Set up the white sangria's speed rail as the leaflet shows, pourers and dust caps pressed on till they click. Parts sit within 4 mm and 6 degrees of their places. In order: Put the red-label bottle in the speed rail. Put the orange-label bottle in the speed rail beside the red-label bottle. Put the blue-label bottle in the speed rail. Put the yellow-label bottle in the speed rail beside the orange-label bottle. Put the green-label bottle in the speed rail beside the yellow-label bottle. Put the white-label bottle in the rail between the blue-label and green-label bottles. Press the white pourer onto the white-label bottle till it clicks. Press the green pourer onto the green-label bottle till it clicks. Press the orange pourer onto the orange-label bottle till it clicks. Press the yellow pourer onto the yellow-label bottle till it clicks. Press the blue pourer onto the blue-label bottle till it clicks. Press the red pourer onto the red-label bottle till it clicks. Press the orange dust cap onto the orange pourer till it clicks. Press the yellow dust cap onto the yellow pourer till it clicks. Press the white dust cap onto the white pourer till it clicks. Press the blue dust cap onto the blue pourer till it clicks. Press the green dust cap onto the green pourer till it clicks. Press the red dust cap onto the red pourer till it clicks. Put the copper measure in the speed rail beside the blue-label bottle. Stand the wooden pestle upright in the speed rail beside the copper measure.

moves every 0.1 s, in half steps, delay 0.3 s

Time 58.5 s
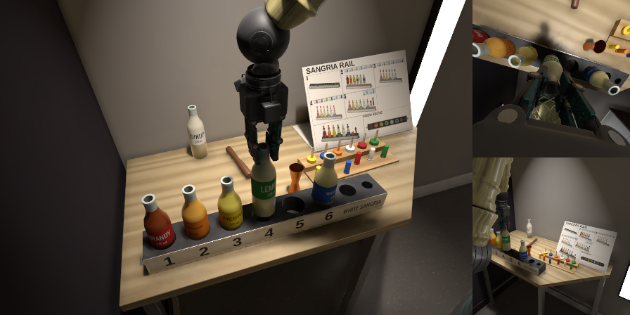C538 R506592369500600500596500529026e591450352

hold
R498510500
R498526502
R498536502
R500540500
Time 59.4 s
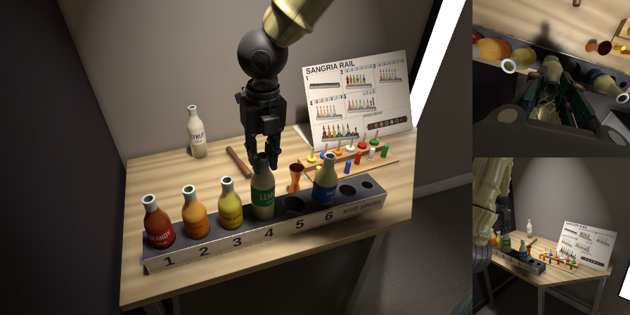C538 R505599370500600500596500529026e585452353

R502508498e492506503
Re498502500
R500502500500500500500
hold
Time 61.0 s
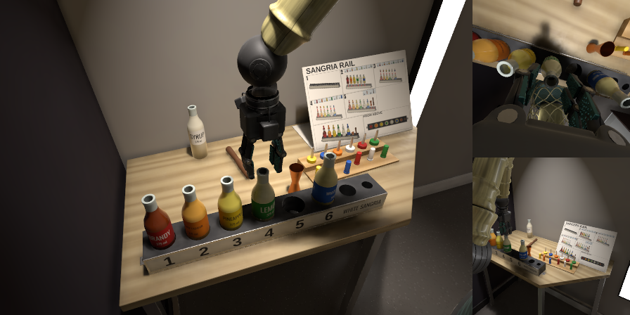C538 R504600371500600500596500529052e585453354

R442494588e470540545
R444500587e466544544
R446502587e464546540
R444506587e461550538
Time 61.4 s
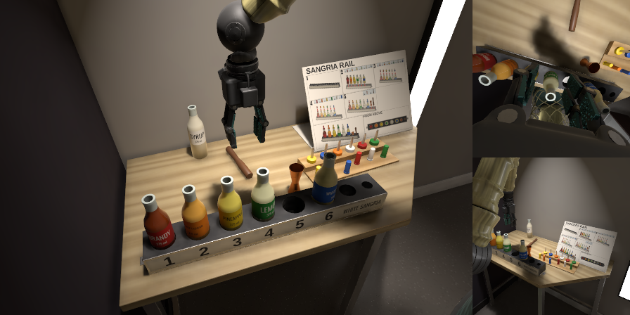C538 R494591387500600500596500529055e585457361

R444508585e459554538
R444510585e457558537
R444510587e455560535
R444512587e452564533
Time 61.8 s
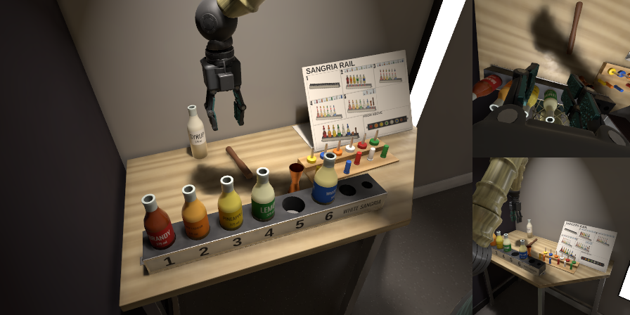C538 R484591404500600499596500529055e578468371

R444512585e450568532
R444514585e448574530
R442512586e445582526
R444514583e442586521
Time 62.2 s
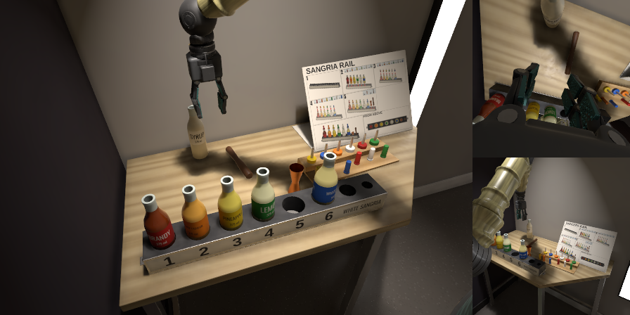C538 R470594426500600499596500529055e568482379

R451514576e444586517
R462510558e455572513
R473506538
R485504520
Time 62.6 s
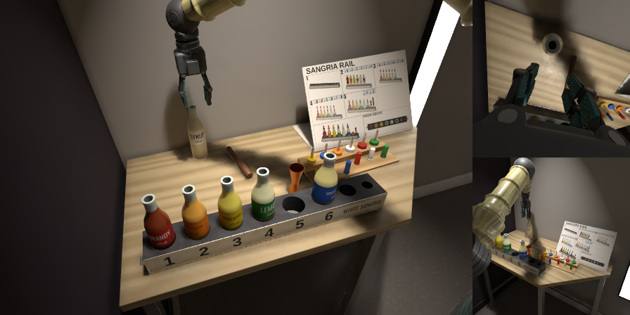C538 R460596443500600499596500529055e556500386

R491504509
R497502505
hold
R500498500
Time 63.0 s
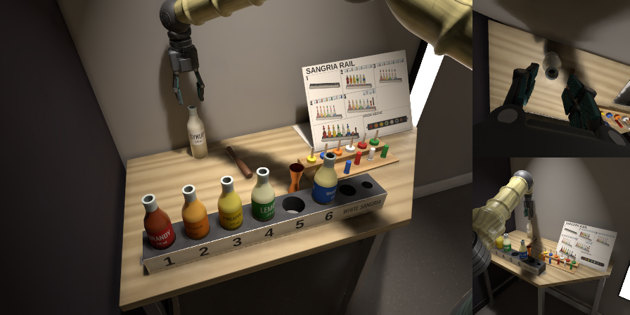C538 R452598455500600499596501528055e549513387

hold
hold
R500526502
R502554502500500500489
R502562502
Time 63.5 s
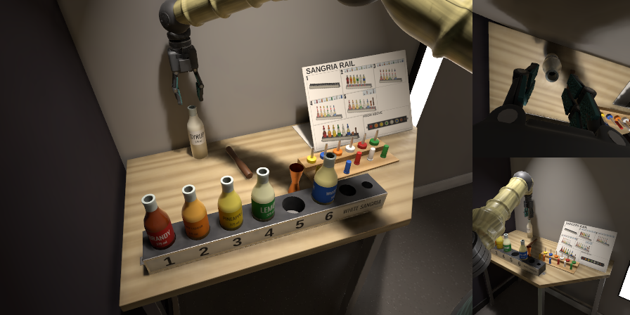C538 R452598455500600500596500529055e548514387

R500552500
R500528498
hold
hold
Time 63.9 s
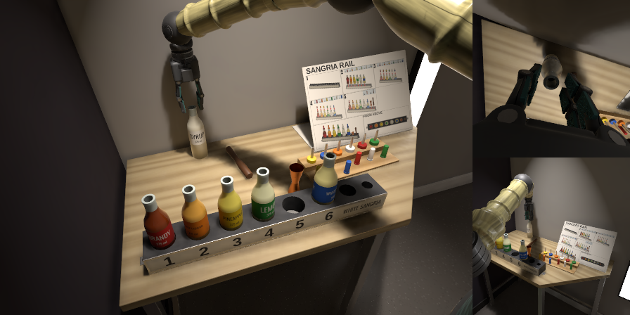C538 R452606456500600500596500529046e547517388

R502500500500500500460
R500500500500500500460
R500500500500500500461
hold
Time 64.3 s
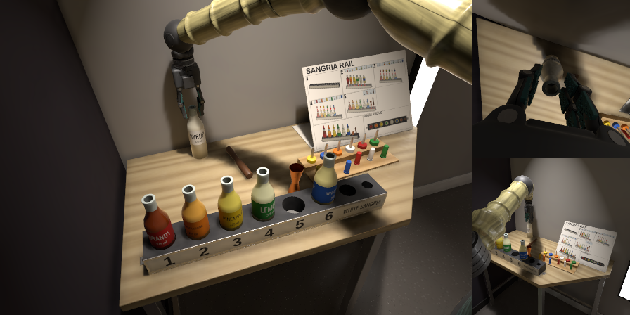C538 R452611456500600500596500529044e547519389

hold
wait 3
R503474495
R511446490
R530426471e542424494
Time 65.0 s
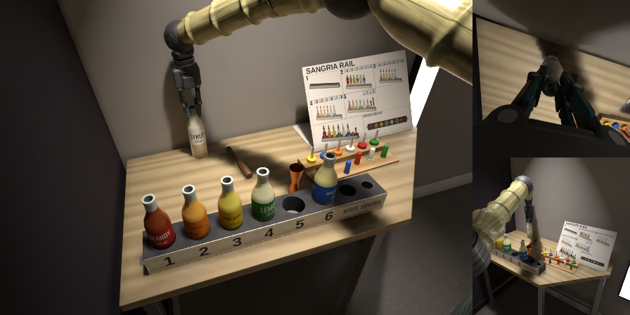C538 R452611456500600500596500529026e547519389

R553424448e563396490
R567438433e568390484
R570456429e570404483
R572472424
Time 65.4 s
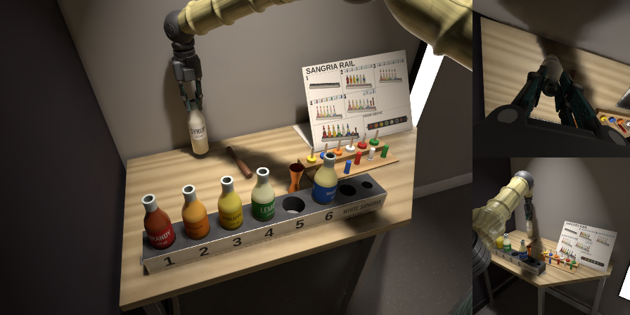C538 R455603453500600500596500528026e552510388

R571478423
R573482420
R573484420e558436471
R571488421e558442471
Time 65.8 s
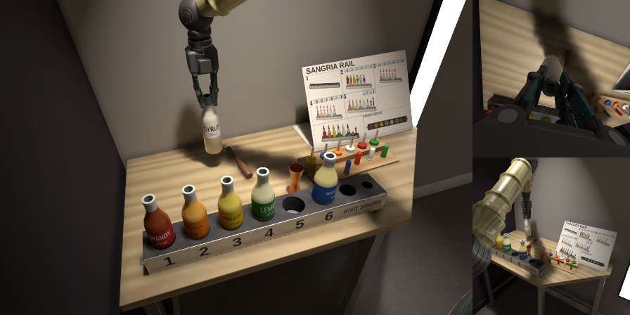C538 R470594438499600501596501529026e568487384

R571490421e554444470
R571490421e553446466
R571490419e551450464
R571492419e549454462
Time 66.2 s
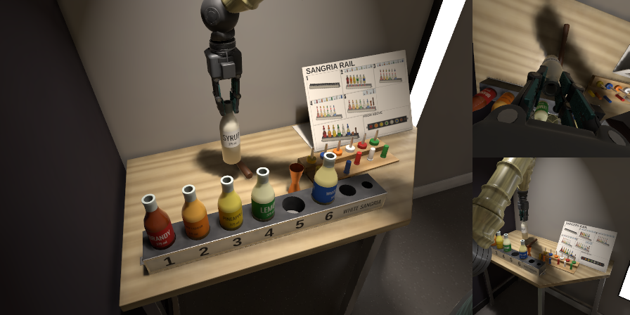C538 R486591420499600501596501529026e581472376

R571492421e549456460
R571494421e546460459
R571494421e546464459
R569496421e542466459
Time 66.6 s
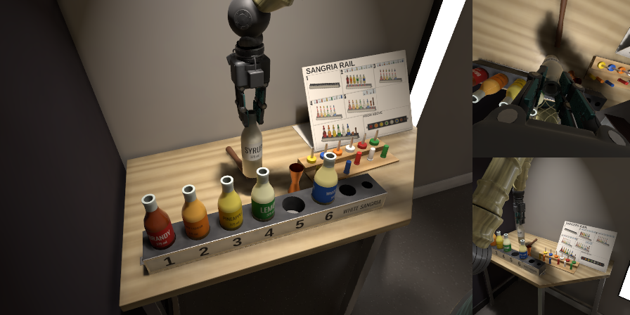C538 R502590403499600500596501529026e593460368

R564500428e536470460
R548502444e526480470
R533502463e517488479
R517502479e505496491
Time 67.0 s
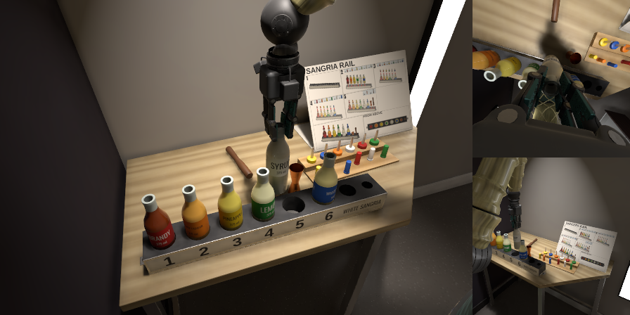C538 R518590385499600500596501529026e604451359

R509504491
hold
hold
hold
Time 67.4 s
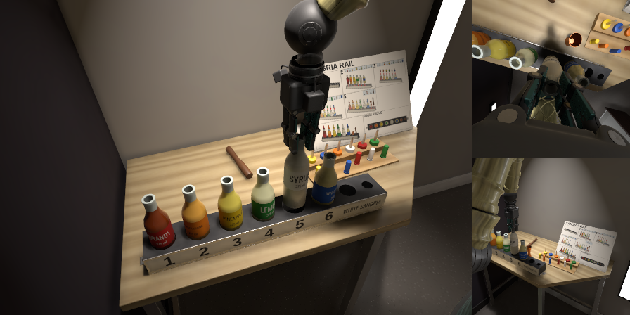C538 R526591376500600500596500529026e608447353

R500496498
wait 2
R498510500502500500500
R498524500504500501500
R498534498
